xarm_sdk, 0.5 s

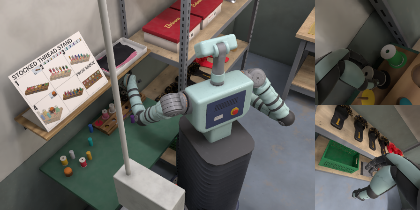R 223 -300 9, 0 0 -100, 100 1 0, 55, tips 13 5 105, 18 73 105, 3 73 106. L 603 304 74, 0 -1 -100, -95 -31 1, 28, tips 13 -19 104, 17 -58 105, 3 -60 105. Base. Camera -938 770 1544, 64 -30 -71, -44 -90 -2
right.set_servo_cartesian([223.2, -299.8, 9.1, 180.0, 0.0, 90.4])
right.set_gripper_position(584)
right.move_thumb(12.8, 5.3, 104.7)
right.move_index(17.8, 73.3, 105.4)
right.move_middle(3.4, 73.3, 105.6)
left.set_servo_cartesian([603.3, 304.0, 74.4, 179.6, -0.2, -72.0])
left.set_gripper_position(292)
left.move_thumb(13.2, -18.6, 104.4)
left.move_index(17.3, -58.1, 105.3)
left.move_middle(3.1, -59.8, 105.2)
base.move(0.0, 0.0, 0.0)

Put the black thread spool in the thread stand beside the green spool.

right.set_servo_cartesian([223.3, -299.8, 9.0, 180.0, -0.1, 90.4])
right.set_gripper_position(588)
right.move_thumb(12.9, 5.1, 104.6)
right.move_index(17.8, 74.0, 105.4)
right.move_middle(3.4, 73.5, 105.6)
left.set_servo_cartesian([602.9, 303.6, 61.5, 179.7, -0.2, -72.0])
left.set_gripper_position(139)
left.move_thumb(13.1, -31.9, 101.5)
left.move_index(16.9, -49.7, 102.9)
left.move_middle(3.4, -55.0, 104.0)
base.move(0.1, -0.2, 0.0)
